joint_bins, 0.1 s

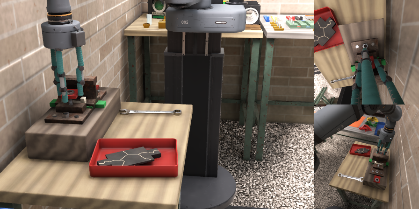R joints 15 20 61 59 -20 72 -88, 609 -317 151, -1 0 -100, 56 -83 -1, 52. Torso joints 803. Base. Camera 1583 81 521, -92 -14 -37, -14 99 -1

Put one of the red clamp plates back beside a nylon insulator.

129 127 130 127 128 128 125 87 128 128 128 128
